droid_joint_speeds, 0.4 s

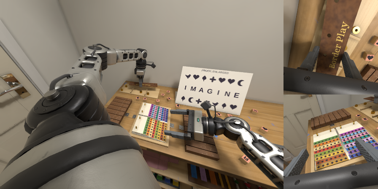R joints 64 1 -82 71 -51 56 -78, 334 219 86, -50 79 -34, 84 54 0, 110. L joints 100 75 -111 63 97 -81 -53, 418 590 66, 0 1 -100, -65 -76 -1, 53. Torso joints 412. Base. Head 57 38. Camera 87 72 437, 43 66 -62, 84 -54 0

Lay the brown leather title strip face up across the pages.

[0.00, 0.00, 0.00, 0.00, 0.00, 0.00, 0.00, 0.00, 0.09, 0.38, 0.07, 0.90, -0.23, -0.09, 1.28, 0.61, 0.000, 0.000, 0.000, 0.000, 0.00, 0.00]
